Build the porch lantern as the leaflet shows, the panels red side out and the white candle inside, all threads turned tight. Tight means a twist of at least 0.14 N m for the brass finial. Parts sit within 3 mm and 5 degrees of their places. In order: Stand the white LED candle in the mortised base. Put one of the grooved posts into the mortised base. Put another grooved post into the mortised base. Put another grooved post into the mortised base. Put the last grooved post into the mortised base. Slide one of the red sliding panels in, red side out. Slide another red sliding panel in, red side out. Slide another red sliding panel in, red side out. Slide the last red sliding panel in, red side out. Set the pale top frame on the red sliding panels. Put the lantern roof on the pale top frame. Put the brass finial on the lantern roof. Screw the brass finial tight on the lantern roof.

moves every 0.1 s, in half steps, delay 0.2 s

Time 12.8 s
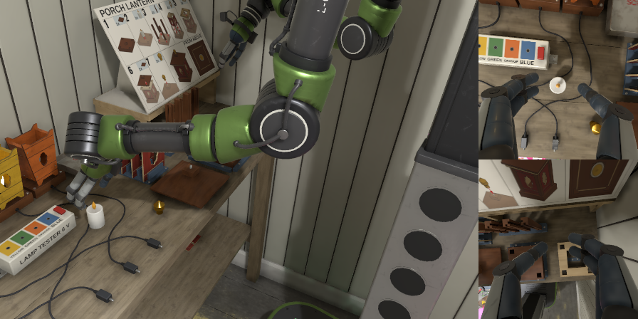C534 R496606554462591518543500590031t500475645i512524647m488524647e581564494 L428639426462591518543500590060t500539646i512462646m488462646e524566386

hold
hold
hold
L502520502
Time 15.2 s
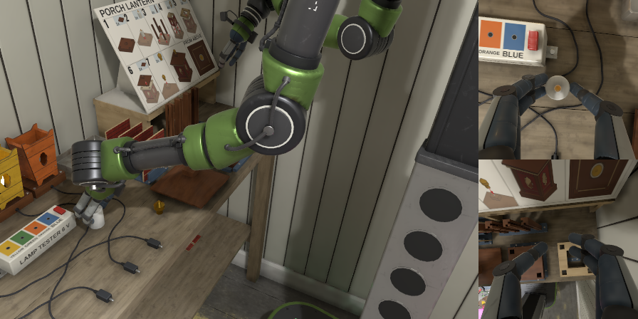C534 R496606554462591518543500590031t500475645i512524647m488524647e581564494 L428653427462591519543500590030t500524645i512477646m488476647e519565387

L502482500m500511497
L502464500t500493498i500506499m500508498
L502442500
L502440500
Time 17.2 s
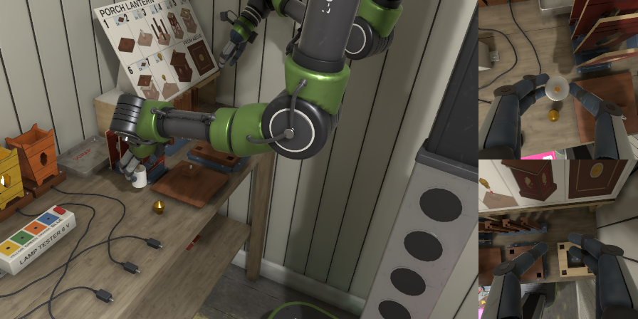C534 R496606554462591518543500590031t500475645i512524647m488524647e581564494 L452641456469591528568500573028t500523645i512478646m488477646e530566387

L587496605502530498500
L587498605502532500500
L587500605502532500500
L585500605502532500500
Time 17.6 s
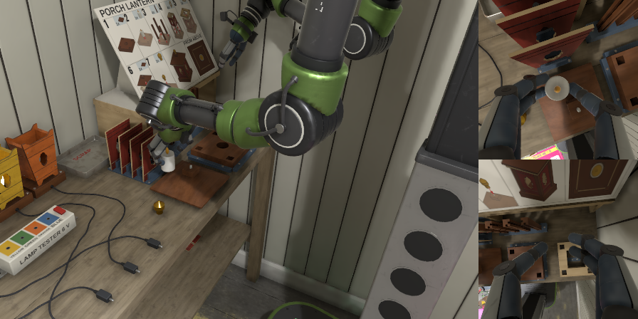C534 R496606554462591518543500590031t500475645i512524647m488524647e581564494 L467640474475591534580500560028t500523645i512478646m488477646e529566390

L585500605502532498500
L585502605500532498500
L584506601500530498500
L578508596502528500500
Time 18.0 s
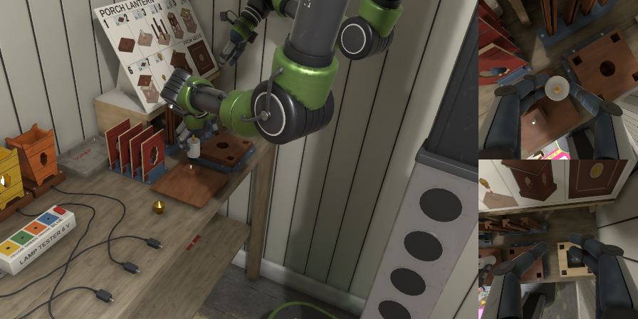C534 R497606554462591518543500590031t500475645i512524647m488524647e581564494 L482641492482591538590500544028t500523645i512478646m488477646e525565398

L568514581502524500500
L554516562502520498500
L534512536500514498500
L516506516
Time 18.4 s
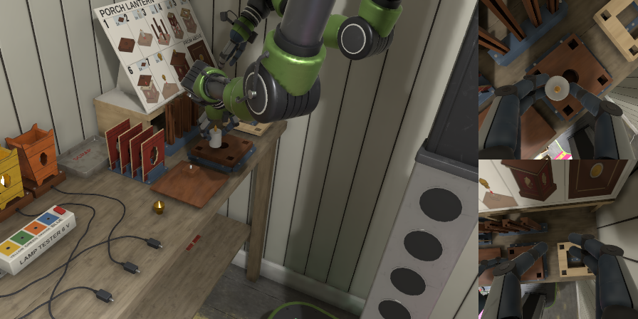C534 R497606554462591518543500590031t500475645i512524647m488524647e581564494 L495643508488591540596500529028t500523645i512478646m488477646e522562409

Lt500491498i500507498m500509498
Lt500493498i500505498m500507498
L500498498502500500500
hold
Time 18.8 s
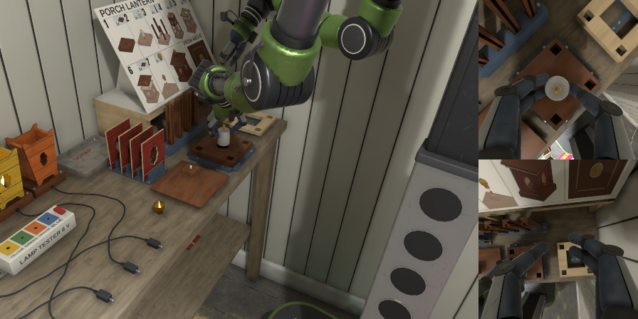C534 R497606554462591518543500590031t500475645i512524647m488524647e581564494 L498644512490591540597499525028t500523645i512478646m488477646e521561412

hold
hold
L502498496
hold
hold
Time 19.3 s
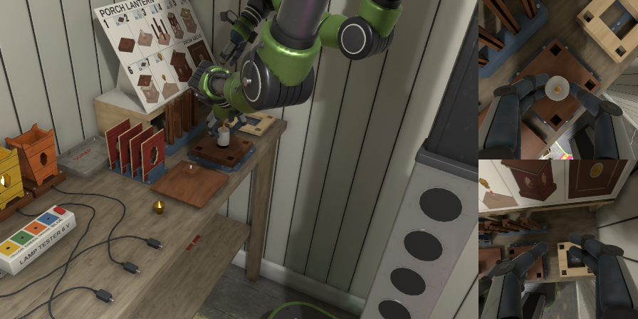C534 R497606554462591518543500590031t500475645i512524647m488524647e581564494 L498644512490591541597499525029t500523645i512478646m488477646e521561412

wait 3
L500498498
hold
hold
L498502498494500501500
L496504498490498501500
L496510500
L498514498
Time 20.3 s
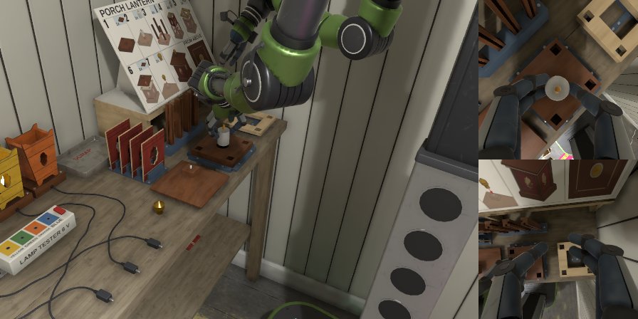C534 R497606554462591518543500590031t500475645i512524647m488524647e581564494 L498645512490591540597500525029t500523645i512478646m488477646e521561413

L502518498498500500500
L502520496
L502522498
L500522498
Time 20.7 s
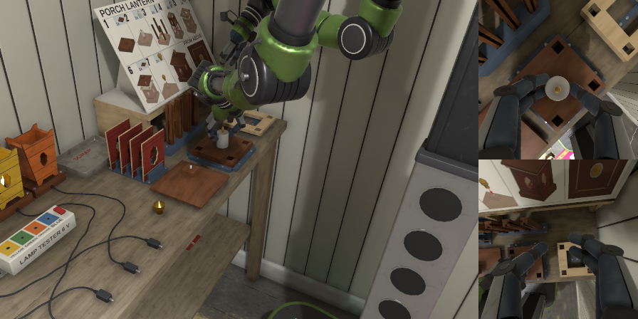C534 R497606554462591518543500590031t500475645i512524647m488524647e581564494 L498647512490593537597501525029t500523645i512478646m488477646e520560415

L500516498
hold
hold
hold
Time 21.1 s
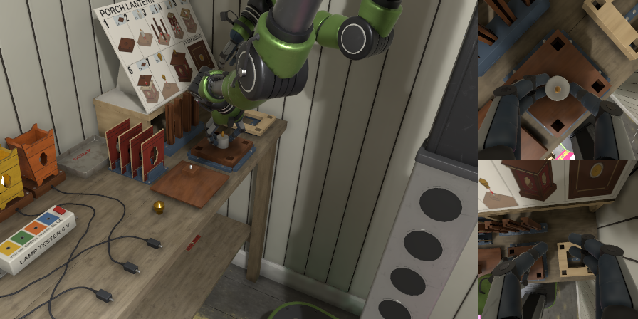C534 R497606554462591518543500590031t500475645i512524647m488524647e581564494 L498651512490593536597501525029t500523645i512478646m488477646e519559417

Lt500495499i500504499m500506499
Lt500498500i500501500m500502500
Lt500501500i500499500m500499500
Lt500502500i500498500m500498500
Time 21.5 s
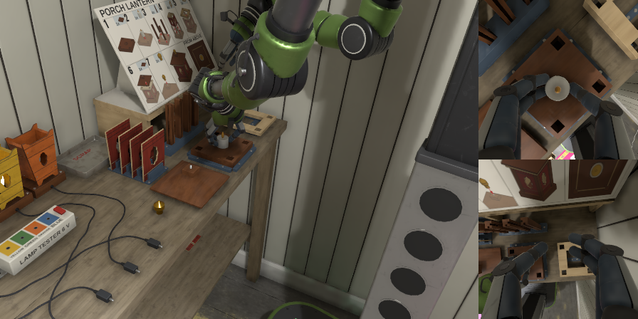C534 R497606554462591518543500590031t500475645i512524647m488524647e581564494 L498651512490593536597501525029t500524645i512478646m488477646e519559417

Lt500503500i500497500m500496500
L502496498t500504500i500495500m500495500
L502484498t500510500i500489500m500490500
L502472498t500509500
L502460496
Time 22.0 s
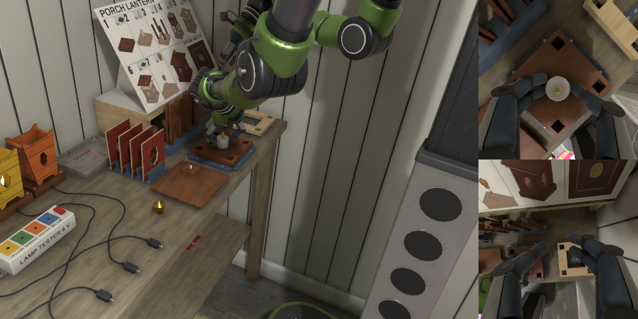C534 R497606554462591518543500590031t500475645i512524647m488524647e581564494 L498650512490593536597501525041t500530645i512472646m488471647e519559417

L502454496t500503500i500497500
L500440498
L500432498
L500446498
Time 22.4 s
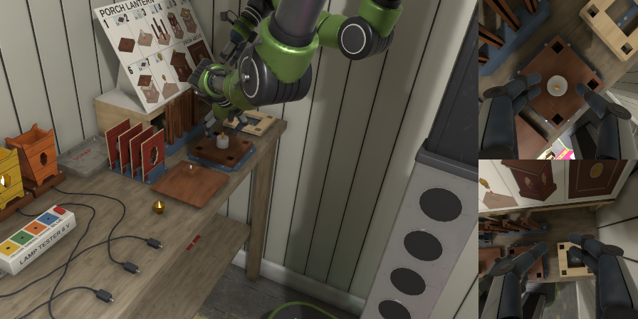C534 R497606554462591518543500590031t500475645i512524647m488524647e581564494 L498643512490593537597501525054t500536645i512466646m488465646e521561413

hold
L502490498
hold
hold
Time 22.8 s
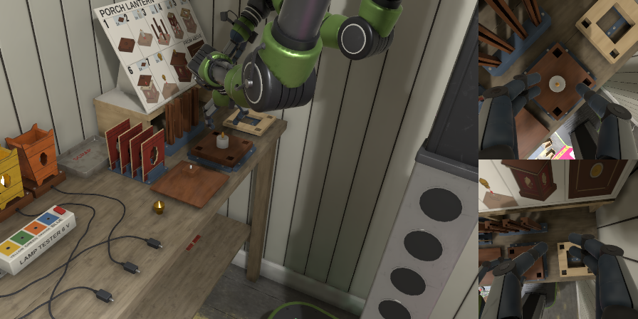C534 R497606554462591518543500590031t500475645i512524647m488524647e581564494 L498636512490593536597501525054t500536645i512465646m488465646e522562411

L498492498505510511500t500496500i500504500m500504500
L496486498511520523500t500489500i500511500m500511500
L494482499514528531500t500496499i500502500m500503499
L494482499514532533500t500498500i500501500m500502500
L492484499512534533500t500499500i500500501m500501500
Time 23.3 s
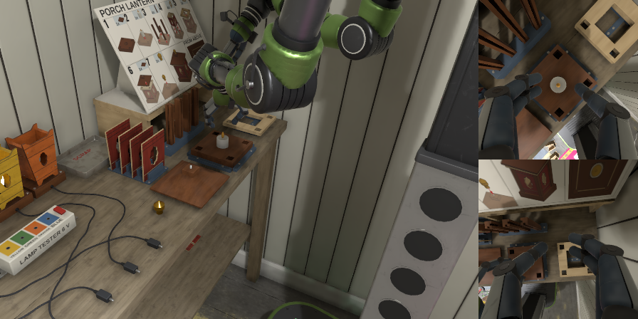C534 R497606554462591518543500590031t500475645i512524647m488524647e581564494 L497635512485590540598507519042t500530646i512471646m488471647e523563409

L492484499512534533500t500493499i500505500m500505500
L490482499512534533500t500497500i500503500m500503500
L492484499512532533500m500501500
L490484499512534531500t500495499i500505499m500504499
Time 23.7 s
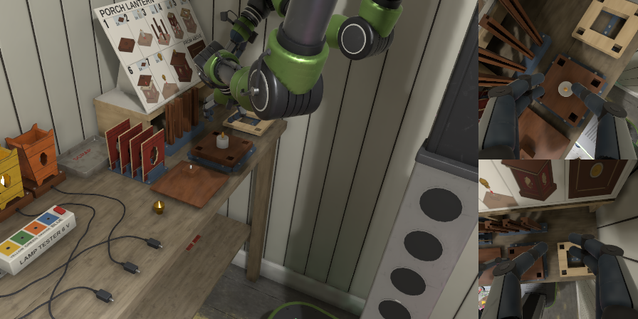C534 R497606554462591518543500590031t500475645i512524647m488524647e581564494 L495632513478583551597526501036t500526645i512473647m488473646e525564406

L490484499510534531500t500499500i500503500m500502500
L488482499510534531500t500497500i500503500m500503500
L488484499508534531500t500501501i500500501m500500501
L488484501508536531500t500501501
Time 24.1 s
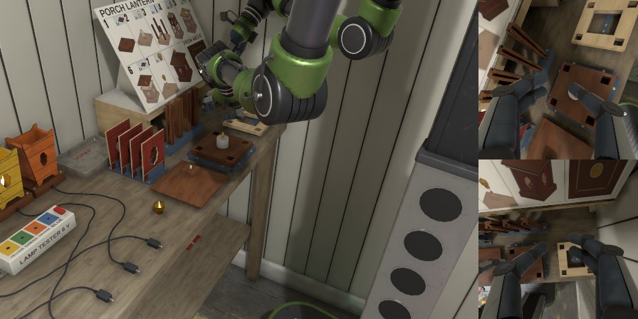C534 R497606554462591518543500590031t500475645i512524647m488524647e581564494 L493629513474575561589544484031t500524645i512476646m488476646e526564403

L488484501506536532500
L488484501505536530500
L488484499505536530500
L488484499505538530500
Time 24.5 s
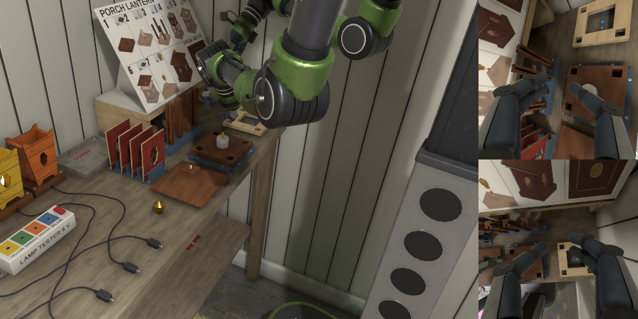C534 R497606554462591518543500590031t500475645i512524647m488524647e581564494 L491627514475567570574560469032t500525646i512476647m488476647e526565402

L486486500503538530500
L486486502501538530500
L484486502501538528500
L484486502501538528500
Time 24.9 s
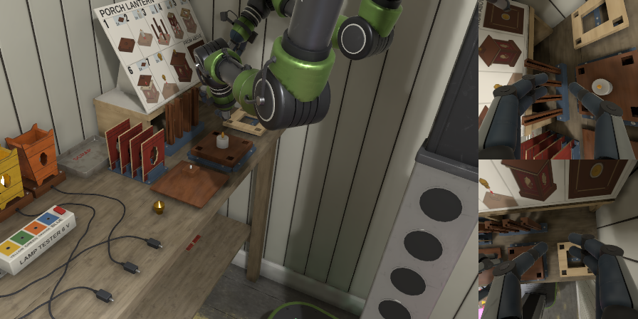C534 R497606554462591518543500590031t500475645i512524647m488524647e581564494 L489624514481561577554572456032t500525646i512476647m488476647e526565402

L484486502499538528500
L484486502499538528500
L484486504497538527500
L482486504497540527500
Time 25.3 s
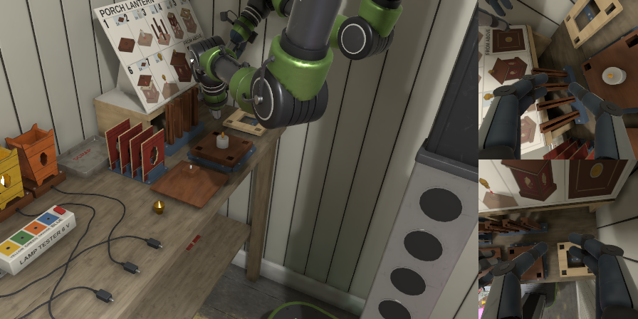C534 R497606554462591518543500590031t500475645i512524647m488524647e581564494 L486622515489558581530579447032t500525646i512476647m488476647e525564403

L482488502497540527500
L482488502495540527500
L482488504495538527500
L482488504493538527500
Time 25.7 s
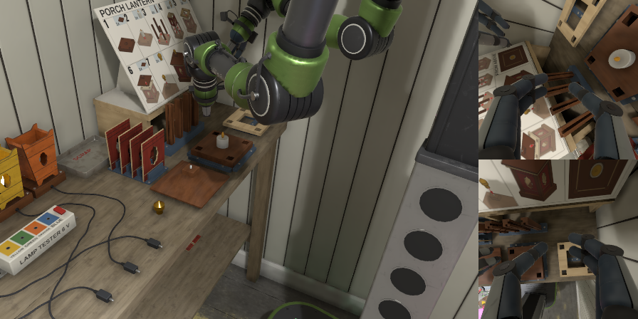C534 R497606554462591518543500590031t500475645i512524647m488524647e581564494 L483620516499558581504581442032t500525646i512476647m488476647e523563405

L482490504493538527500
L482488504491540525500
L480490504491540525500
L480490504489540525500
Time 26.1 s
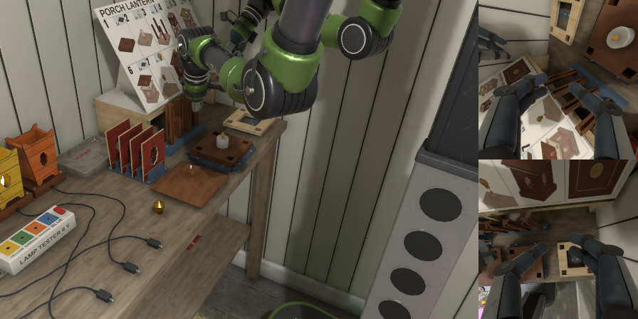C534 R497606554462591518543500590031t500475645i512524647m488524647e581564494 L480618517508562578477578441032t500525646i512476647m488476647e521562409

L480490504489538525500
L480490504489538523500
L480492504487538524500
L481492506487540524500
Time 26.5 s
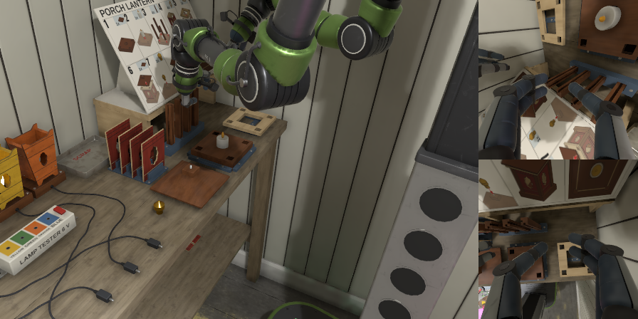C534 R497606554462591518543500590031t500475645i512524647m488524647e581564494 L477617518516568571453569445032t500525646i512476647m488476647e518560413

L483492506485540524500
L483492506485538524500
L483494506485538524500
L481494506483538524500
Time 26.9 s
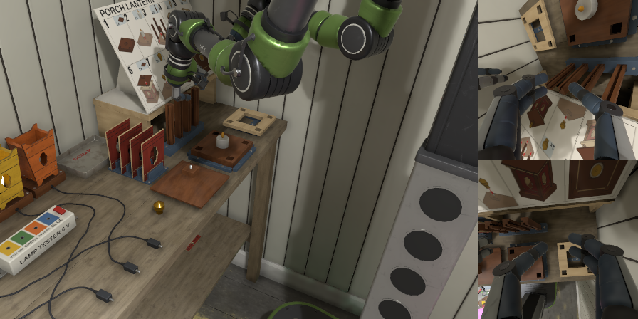C534 R497606554462591518543500590031t500475645i512524647m488524647e581564494 L474616519522576561432557454032t500525646i512476647m488476647e515558419

L481494506482538522500
L481494506480536522500
L483496506480536522500
L483496506478536523500
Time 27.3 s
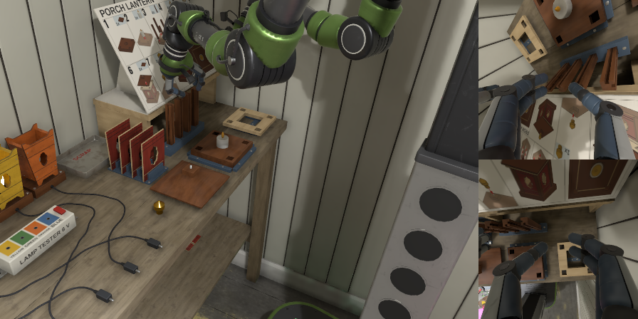C534 R497606554462591518543500590031t500475645i512524647m488524647e581564494 L470616521523585547416542466032t500525646i512476647m488476647e513555425

L483496506478536523500
L483496506478536521500
L483496506478534521500
L486496504480530518500
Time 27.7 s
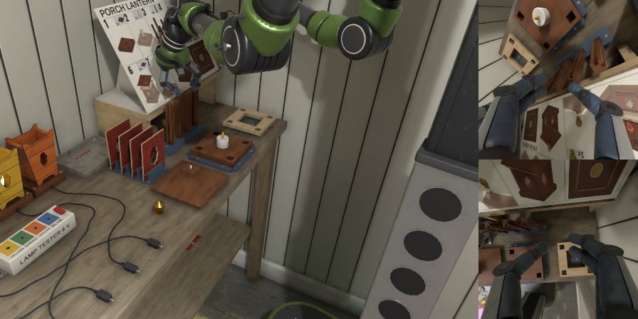C534 R497606554462591518543500590031t500475645i512524647m488524647e581564494 L467615522520593531405527481032t500525646i512476647m488476647e511551431

L488496503482526516500
L488496503484522514500
L490498503485520512500
L494498501489514509500
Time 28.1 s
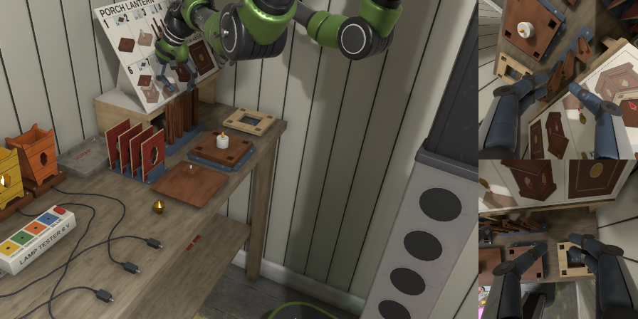C534 R497606554462591518543500590031t500475645i512524647m488524647e581564494 L464615523514597517401515496032t500525646i512476647m488476647e510547436

L498498498
hold
hold
hold
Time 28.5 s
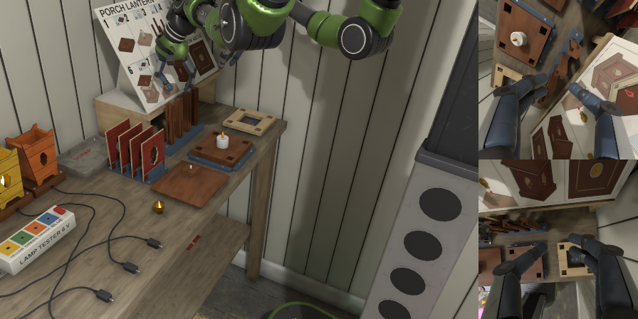C534 R497606554462591518543500590031t500475645i512524647m488524647e581564494 L463615523511599510401510503032t500525646i512476647m488476647e510545439

L502516498502502500500
L502534498
L500544498502502500500
L500544498502502500500
L500540498
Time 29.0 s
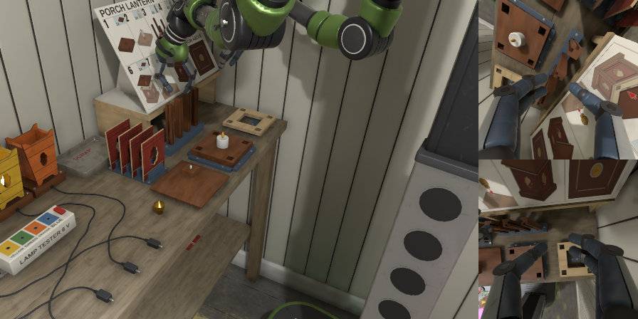C534 R497606554462591518543500590031t500475645i512524647m488524647e581564494 L463619523511599510401510504032t500525646i512476647m488476647e510545439

L502534496
L502520496
L502510496
hold
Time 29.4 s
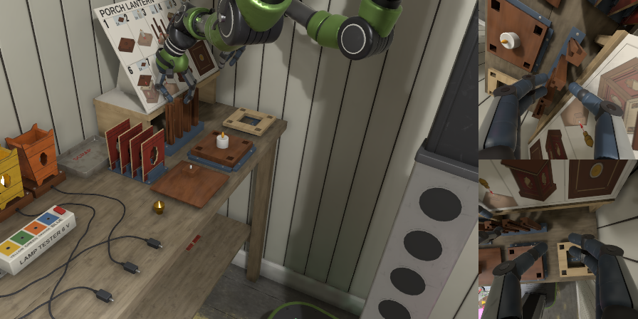C534 R497606554462591518543500590031t500475645i512524647m488524647e581564494 L463626524511599510401511505032t500525646i512476647m488476647e509543441

hold
hold
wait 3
L502496496
hold
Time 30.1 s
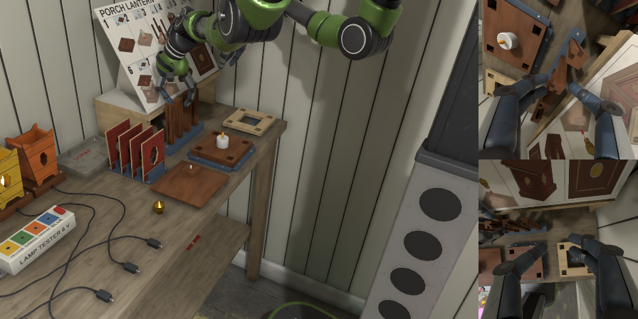C534 R497606554462591518543500590031t500475645i512524647m488524647e581564494 L463627523511599511401510505032t500525646i512476647m488476647e509543441

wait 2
Lt500495500i500505500m500505500
Li500506500
Lt500494500i500506500m500506500
Lt500494500i500506500m500506500
Lt500494500i500506500m500506500
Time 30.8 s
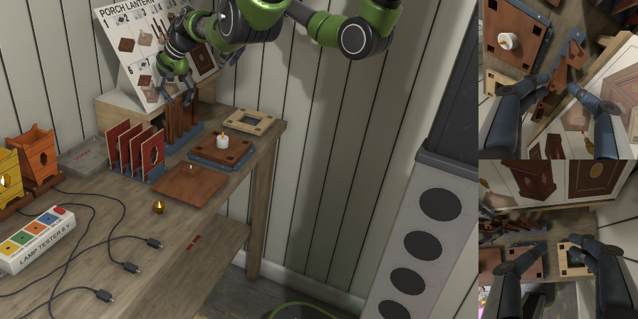C534 R497606554462591518543500590031t500475645i512524647m488524647e581564494 L463626523511599511401511505024t500521646i512480647m488479647e509543441

Lt500494500i500506500m500506500
Lt500494500i500506500m500506500
Lt500500499i500501499m500506499
Lm500506500
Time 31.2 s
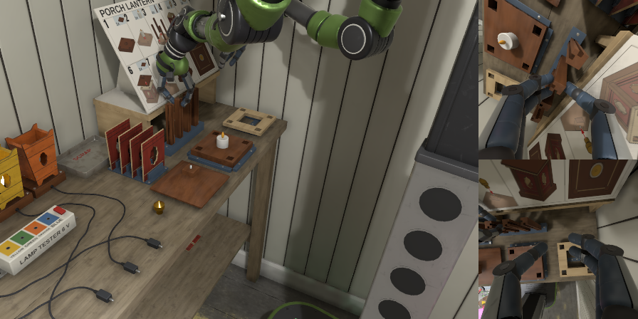C534 R497606554462591518543500590031t500475645i512524647m488524647e581564494 L463626523511599511401510505012t500515646i512485648m488486647e509543441

Lm500505500
Lm500505500
Lt500495499i500504499m500502499
Lt500488495i500510496m500507496
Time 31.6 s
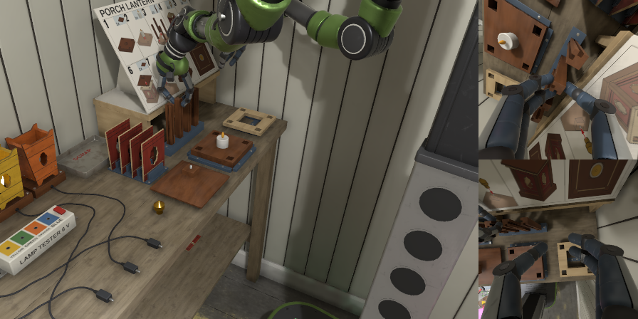C534 R497606554462591518543500590031t500475645i512524647m488524647e581564494 L463627523511599511401511505010t500516645i512485647m488493647e509543441

Lt500481491i500516493m500512493
L502496496t500481491i500518493m500512494
L500488496t500483492i500520492m500508496
L500474496m500505498
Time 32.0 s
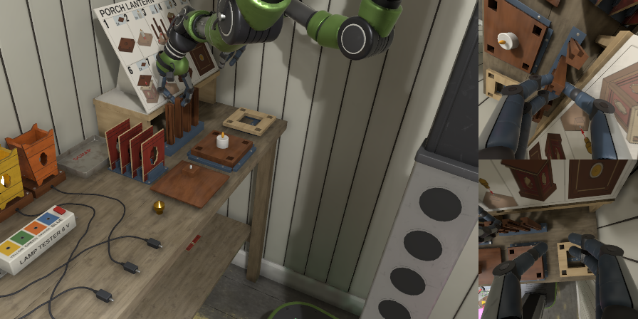C534 R497606554462591518543500590031t500475645i512524647m488524647e581564494 L463626523511599511401511505002t500511644i512485647m488500643e509543441

L500450496i500522491m500503499
L502436496t500490496i500518493m500499501
L502448496i500517493
L502470496t500488495i500519492m500500499
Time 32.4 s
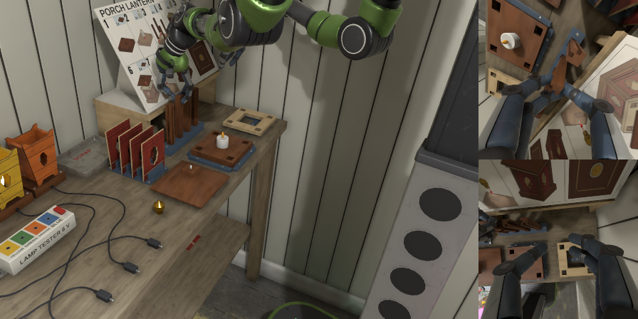C534 R497606554462591518543500590031t500475645i512524647m488524647e581564494 L463621523511599511401510505001t500511643i512485647m488502643e510545439

Lm500501499
hold
hold
hold
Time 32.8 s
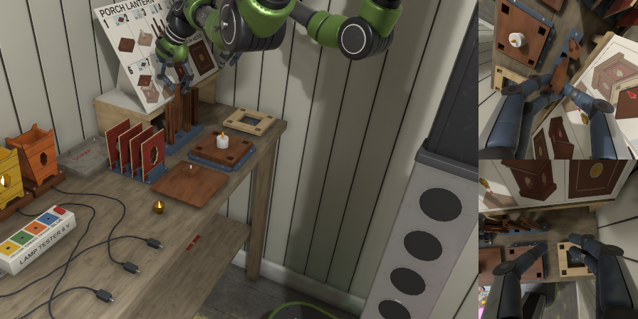C534 R497606554462591518543500590031t500475645i512524647m488524647e581564494 L463616523511599511401510505001t500511644i512484647m488501643e510546438

L525500471506500499500
R502498496 L548502444512502501500
L567504420516502502500
L570504413518502502500t500487494i500521491
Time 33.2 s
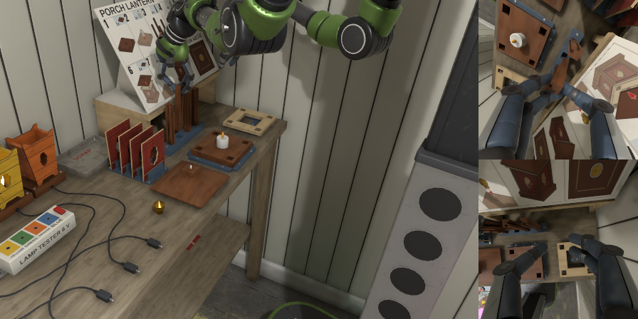C534 R496606554462591518543501590031t500475645i512524647m488524647e581564494 L466617520511599513401510505001t500511644i512484647m488501643e513550432

L567504418518502502500t500485493i500523490m500503499
L560508427516502500500
L550510442514502500500i500523489
L541510453510502499500
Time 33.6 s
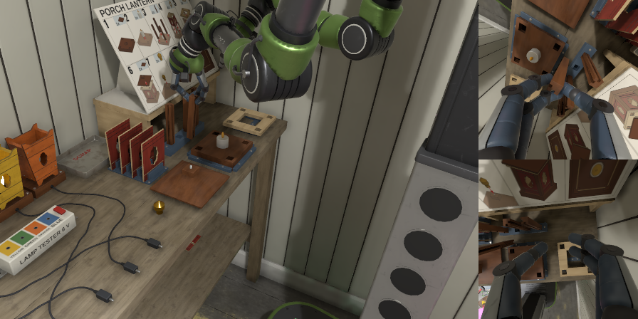C534 R497606554462591518543500590031t500475645i512524647m488524647e581564494 L477617506510597524401508508000t500511644i512484647m488502643e523562412

L527506469506502499500
hold
hold
hold
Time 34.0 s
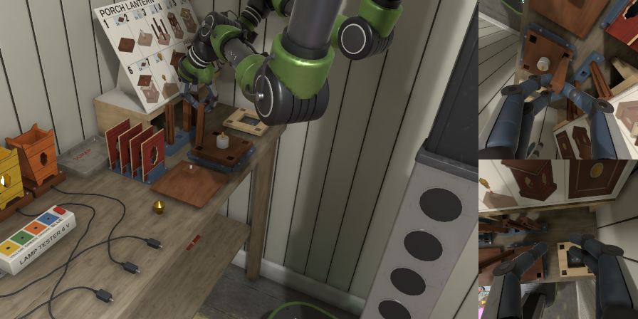C534 R497606554462591518543500590031t500475645i512524647m488524647e581564494 L482619501510596528401508509000t500511644i512484647m488502643e527564403

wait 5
Li500524488m500501499
hold
L500500500
hold
hold
hold
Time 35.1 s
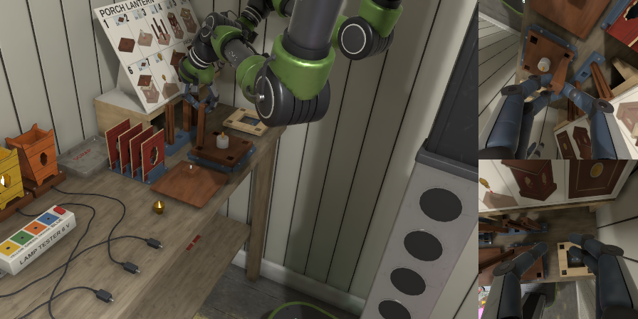C534 R497606554462591518543500590031t500475645i512524647m488524647e581564494 L482619501510595528401508509000t500511644i512485647m488502642e527564403

L498506500498498502500
L496512502496498504500
L496514502
L498512500
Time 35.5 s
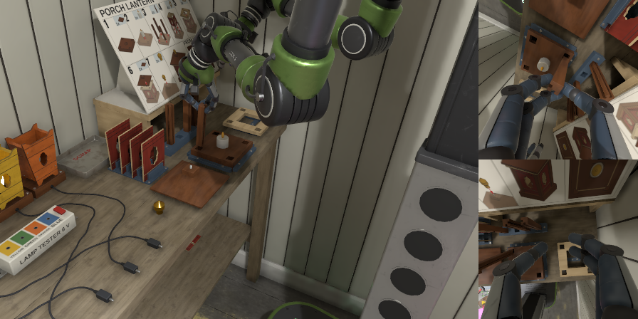C534 R497606554462591518543500590031t500475645i512524647m488524647e581564494 L482620501509596527401507508000t500511644i512485647m488501642e526564404

L501508494498500500500i500525488m500501500
L505504489
L506500485
L506500485498500498500
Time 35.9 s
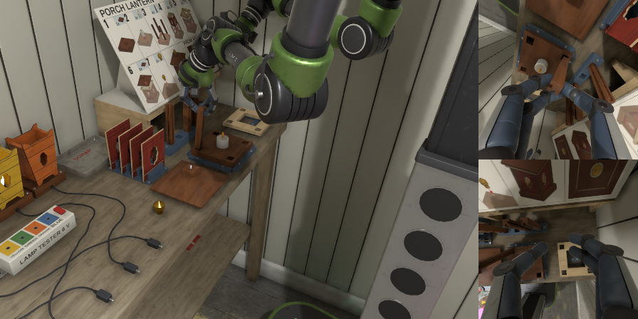C534 R497606554462591518543500590031t500475645i512524647m488524647e581564494 L482622501509596526401507508000t500511644i512485647m488501643e526564404

L502500498492500497500
L493500513485500494500
L489502525479500492500
L488502532477500491500
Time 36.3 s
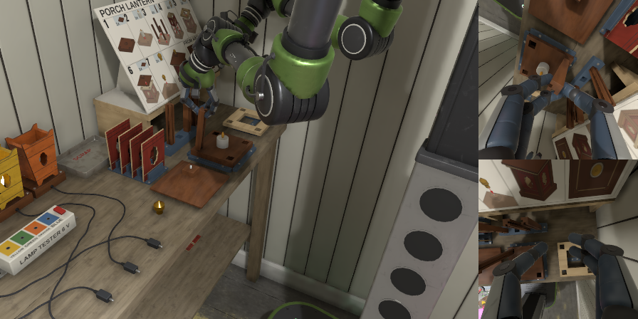C534 R497606554462591518543500590031t500475645i512524647m488524647e581564494 L482622500510597522401508508000t500511644i512485647m488501643e526564406

L490502531475500491500
L489500529477500493500
L492504521
L495510513i500525487m500500501
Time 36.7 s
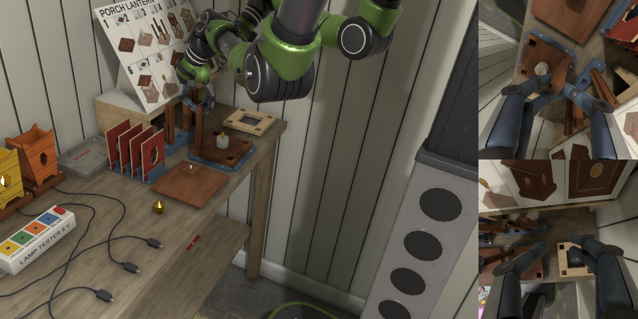C534 R497606554462591518543500590031t500475645i512524647m488524647e581564494 L480623506515599508401515506000t500511644i512485647m488501643e521559419

L498518504
L500520500500500500500
L500514498
hold
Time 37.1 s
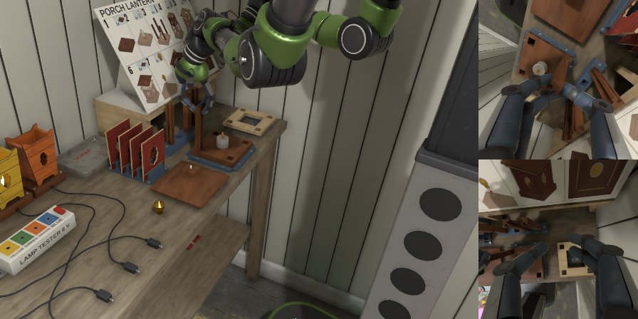C534 R497606554462591518543500590031t500475645i512524647m488524647e581564494 L479626508516599505401516506000t500511644i512485647m488501643e519557424

hold
L502502498
hold
Lt500486494m500500499
Lt500493498i500514495
L500500498t500501500i500501500m500500501
Lt500501500i500499500m500498501
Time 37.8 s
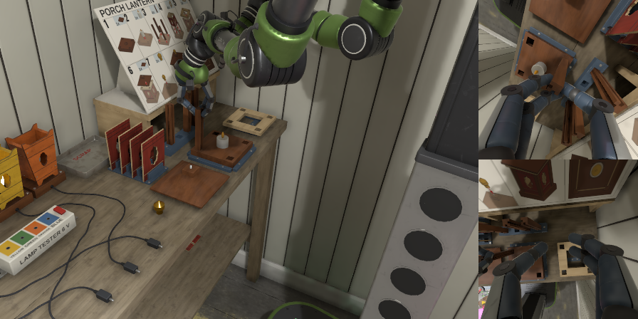C534 R497606554462591518543500590031t500475645i512524647m488524647e581564494 L479626508516599505401516506001t500511644i512485646m488501643e519556424

Lt500503500i500498500m500497501
L502500496t500503499i500497499m500495500
L502498496t500509500i500493499m500486501
L502488496t500512501i500490500m500479502
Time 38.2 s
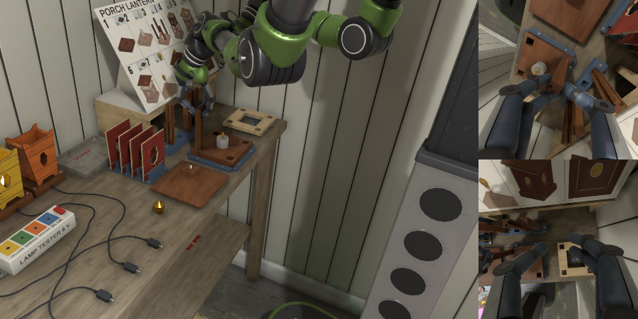C534 R497606554462591518543500590031t500475645i512524647m488524647e581564494 L479627508516599505401516506006t500513644i512482647m488500644e519556424

L502472498t500509501i500495500m500481502
L498456498500494500500t500504501i500499500m500488502
L490444499500486502500t500501501i500502500m500494501
L480448500501476506500
